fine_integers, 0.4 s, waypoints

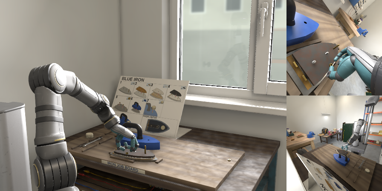R 440 -26 46, 0 0 -100, 11 -99 0, 10, tips 15 23 90, 14 56 91, 6 37 63. Base. Camera -578 -574 498, 89 42 -19, 42 -91 -1
43983,-2594,4636,31358,1724,24,1045,1453,2325,9033,1437,5603,9141,563,3658,6254,0,0,0

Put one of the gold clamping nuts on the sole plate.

43969,-2526,3096,31361,1721,32,1063,1455,2304,9035,1422,5603,9133,564,3661,6268,6,-13,0
